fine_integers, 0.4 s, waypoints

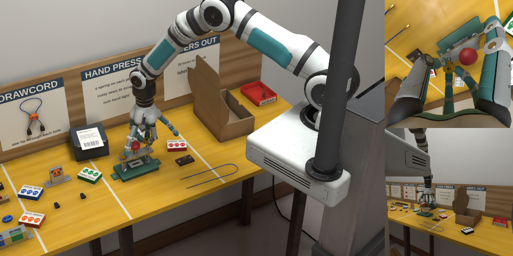R 652 143 117, 0 0 -100, 98 -19 0, 22, tips 0 -18 146, 95 -31 142, 12 16 146, -11 16 146, -98 -32 141. Base. Camera -624 1204 1370, 57 -57 -59, -71 -71 0
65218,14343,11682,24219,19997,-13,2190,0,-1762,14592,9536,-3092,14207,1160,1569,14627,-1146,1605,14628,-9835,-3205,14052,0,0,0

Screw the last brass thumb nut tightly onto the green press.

65374,14392,11351,24184,20014,10,730,0,-1261,14292,8934,-2903,14483,764,1169,14331,-745,1105,14328,-9489,-3083,14244,-14,14,-2
